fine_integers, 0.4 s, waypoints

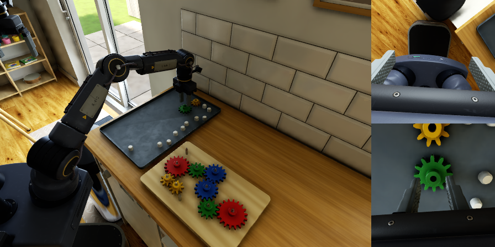R 504 -601 966, 0 0 -100, -71 -71 0, 37. L 378 -16 1287, 0 0 -100, 0 -100 0, 110. Base. Camera -381 -611 1627, 74 1 -67, -1 -100 -2
50406,-60148,96566,28991,-12055,-49,3658,37755,-1599,128655,-31399,9,22,11000,0,0,0

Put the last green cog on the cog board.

50308,-60083,93991,28994,-12049,-35,3658,37781,-1597,128642,-31407,7,10,11000,8,-3,5
